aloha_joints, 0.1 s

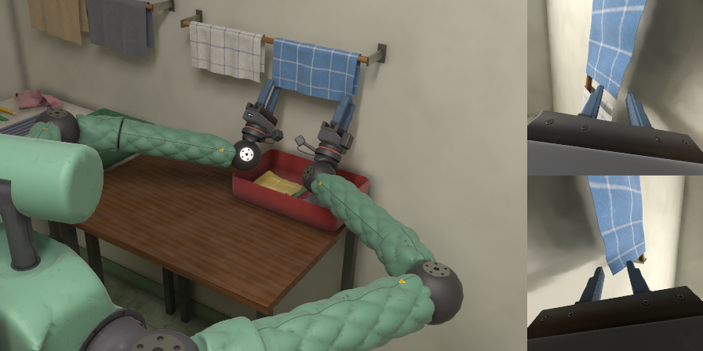R joints 86 30 -89 89 -59 -71 26, 993 -77 307, 64 0 76, -76 0 64, 40. L joints 96 36 -103 92 -53 -77 34, 987 153 306, 64 0 76, 76 0 -64, 40. Torso joints 456. Camera -357 -710 903, 73 48 -48, 56 -83 2
[1.669, 0.628, -1.804, 1.598, -0.931, -1.346, 0.602, 0.37, 1.497, 0.529, -1.551, 1.546, -1.028, -1.244, 0.456, 0.37, 0.456]

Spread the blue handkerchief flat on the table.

[1.678, 0.630, -1.799, 1.599, -0.923, -1.336, 0.598, 0.37, 1.504, 0.528, -1.544, 1.546, -1.021, -1.235, 0.450, 0.37, 0.456]
